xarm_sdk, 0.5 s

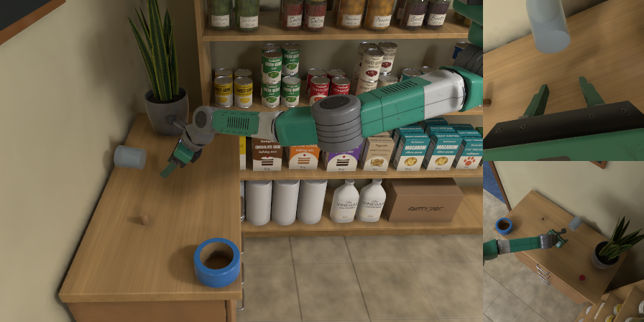R 761 -132 36, 62 -11 -77, -18 -98 0, 59. Base. Camera 558 719 696, -2 -80 -60, -100 3 -1
arm.set_servo_cartesian([760.8, -132.0, 35.6, 179.9, -39.3, -10.3])
arm.set_gripper_position(457)
base.move(0.0, 0.0, 0.0)

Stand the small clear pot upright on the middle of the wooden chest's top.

arm.set_servo_cartesian([760.7, -132.1, 35.7, 179.9, -39.3, -10.3])
arm.set_gripper_position(776)
